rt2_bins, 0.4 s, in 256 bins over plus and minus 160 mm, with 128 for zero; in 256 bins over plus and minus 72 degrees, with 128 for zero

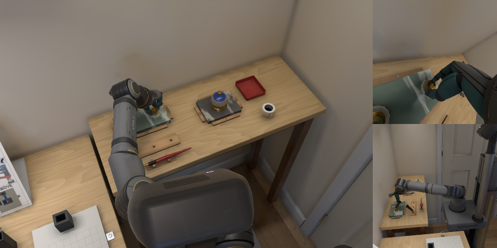R 540 34 41, 0 1 -100, 43 -90 -1, 10, tips 13 24 104, 13 55 105, 6 38 53. Base. Camera -182 220 941, 55 -23 -80, -41 -91 -2

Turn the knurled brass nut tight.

0 127 128 127 128 128 95 255 129 129 127 128 127 128 128 128 128 128 128 128
